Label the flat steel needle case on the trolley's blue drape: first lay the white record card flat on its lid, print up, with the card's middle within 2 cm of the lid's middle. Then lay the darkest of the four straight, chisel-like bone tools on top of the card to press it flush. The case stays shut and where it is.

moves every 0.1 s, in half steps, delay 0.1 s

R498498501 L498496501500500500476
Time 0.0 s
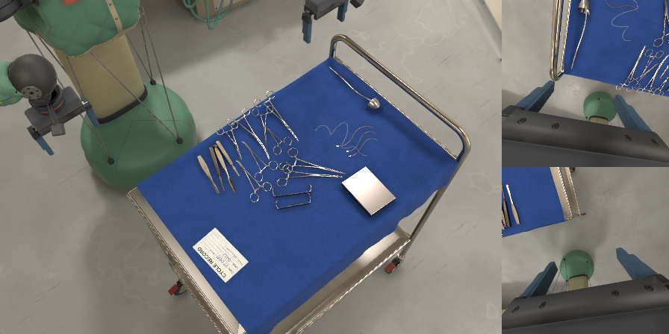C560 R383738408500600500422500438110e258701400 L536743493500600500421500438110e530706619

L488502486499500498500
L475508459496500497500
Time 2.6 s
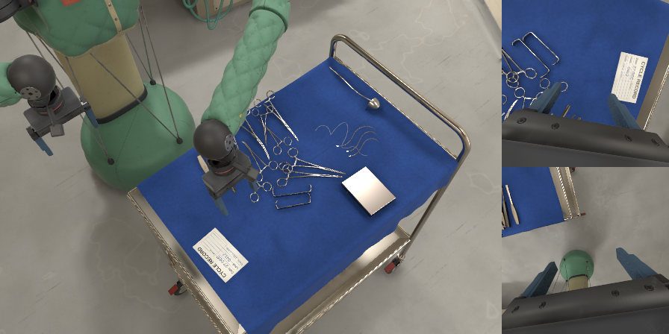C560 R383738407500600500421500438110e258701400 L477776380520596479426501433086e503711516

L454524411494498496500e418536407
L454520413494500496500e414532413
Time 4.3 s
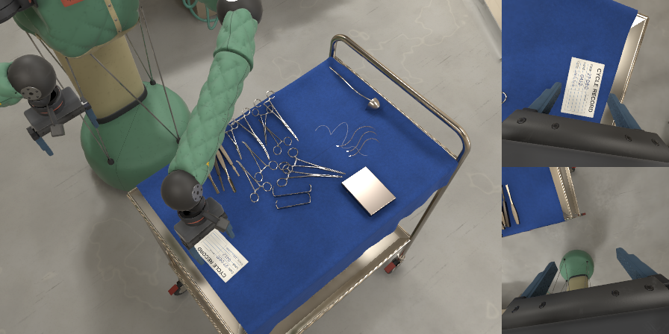C560 R383738407500600500422500438110e259701400 L464783355524594475427501432086e480718492

L513528498
L513536498
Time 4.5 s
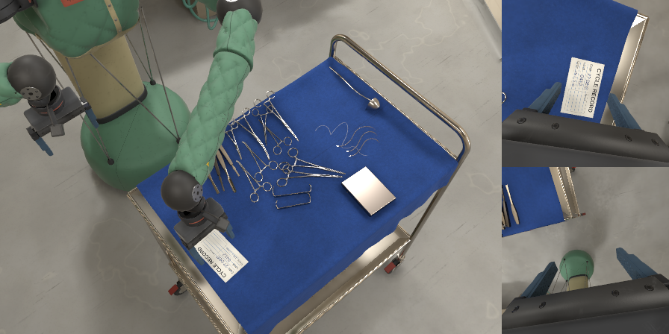C560 R383738407500600500422500438110e259701400 L465784354524594475427501432086e480719492

L509532500
L504526503
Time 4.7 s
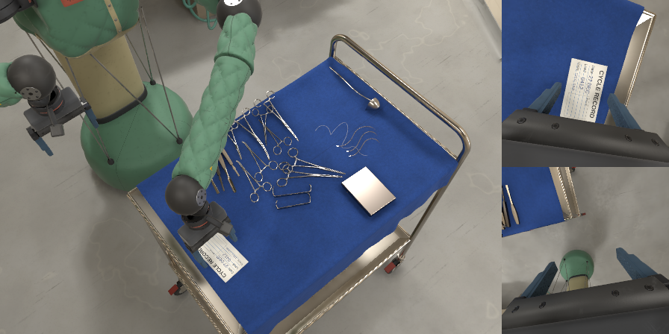C560 R383738407500600500421500438110e259701400 L466788354524594475427501432086e480721492

L499518503
hold
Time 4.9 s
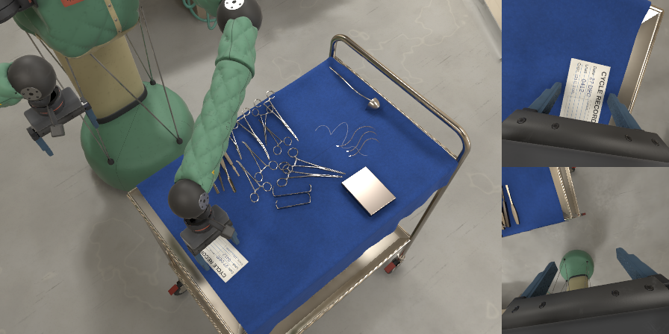C560 R383738407500600500421500438110e259701400 L467792354524594475427501432086e479723492

hold
L500498504500498500497
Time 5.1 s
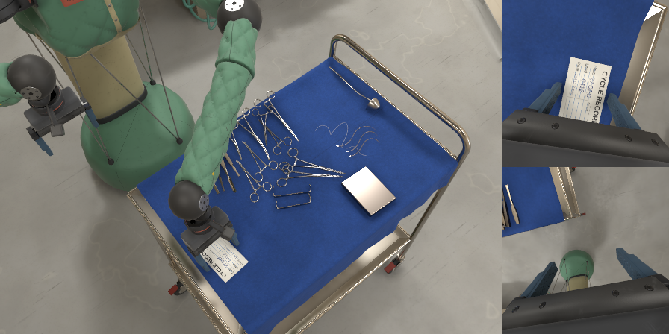C560 R383738407500600500421500438110e259701400 L466793354524594475427500432086e479724492

hold
hold
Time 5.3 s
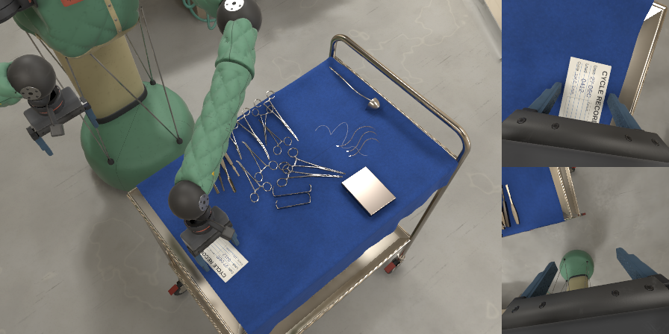C560 R383738407500600500421500438110e259701400 L466793354524594475427500432086e479724492

L502498504500500500497
Le481510485
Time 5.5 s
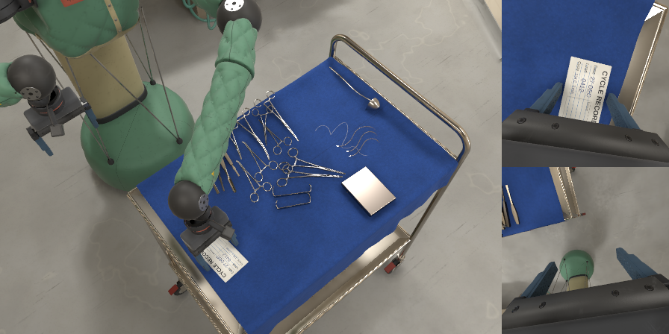C560 R383738407500600500421500438110e259701400 L466793354524594475427500431083e479724492

L500498504500500500497
hold
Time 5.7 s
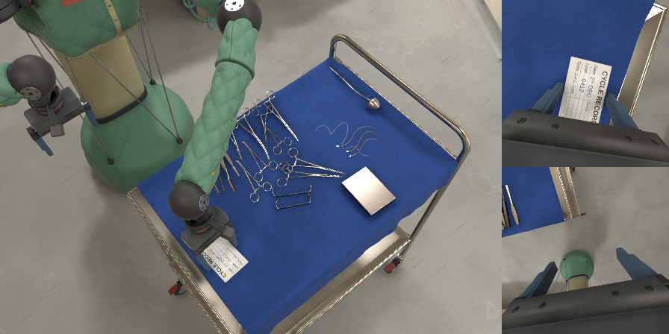C560 R383738407500600500421500438110e259701400 L466793354523594475427500432080e479724492

L499500503500500500497
hold
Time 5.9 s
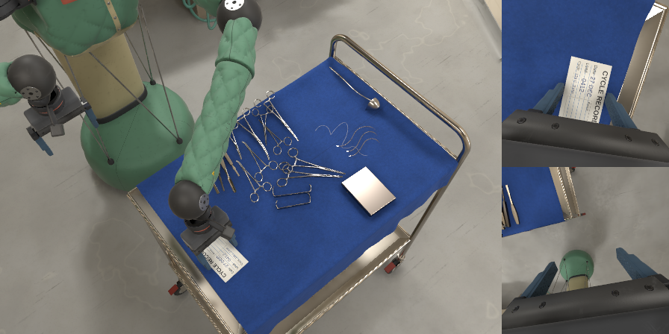C560 R383738408500600500421500438110e258700399 L466793354524594475427500431077e479723492

hold
L500494504
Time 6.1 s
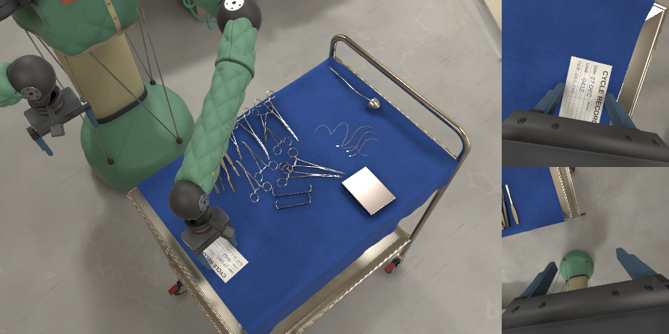C560 R383738407500600500421500438110e258700399 L466793354523594475427500431076e479723491

L500478504
L502460504
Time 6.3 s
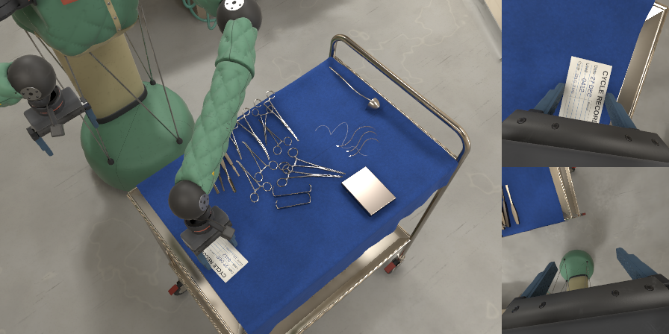C560 R383738407500600500421500438110e258700399 L466792354523594475427500431076e479723492

L507446505
L513444509
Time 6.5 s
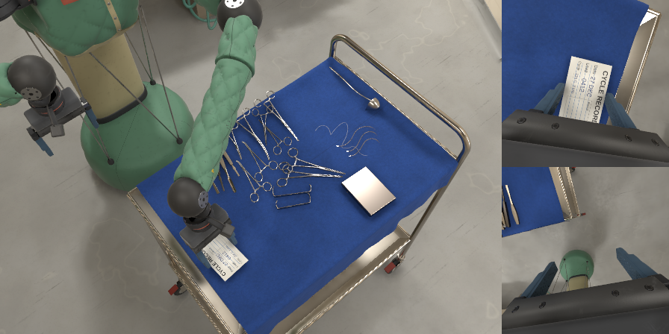C560 R383738407500600500421500438110e258700399 L467788354524594475427500431076e480722492

L530454516e500486504
L539470521
